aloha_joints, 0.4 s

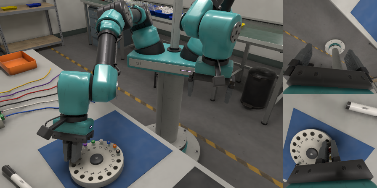R joints -14 77 41 -28 46 -163, 912 -58 43, 39 7 -92, 17 -99 0, 10. L joints -6 37 96 -26 52 23, 654 257 162, 0 0 -100, 0 -100 0, 94. Camera 1232 265 500, -79 -30 -53, -36 93 0
[-0.108, 0.638, 1.683, -0.446, 0.911, 0.399, 1.00, -0.237, 1.339, 0.720, -0.494, 0.795, -2.848, 0.11]

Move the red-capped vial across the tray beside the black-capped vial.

[-0.108, 0.638, 1.683, -0.446, 0.911, 0.399, 1.00, -0.244, 1.321, 0.714, -0.485, 0.818, -2.856, 0.08]
